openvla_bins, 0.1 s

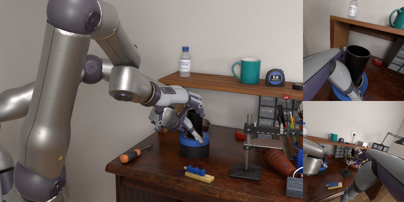R 74 46 1164, 20 68 70, 88 -44 18, 106, tips 16 -12 136, 28 115 137, 5 116 138, -18 116 134. L 174 124 1547, 71 59 39, 22 34 -91, 106, tips 10 16 134, 30 -125 133, 6 -105 141, -17 -106 136. Camera 617, 0 -96 -27

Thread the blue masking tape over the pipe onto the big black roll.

128 128 128 128 128 128 255 128 128 128 128 128 128 128 128 128 128 128 128 128 128 128 128 128 128 255 136 152 122 128 128 128 128 110 128 127 112 127
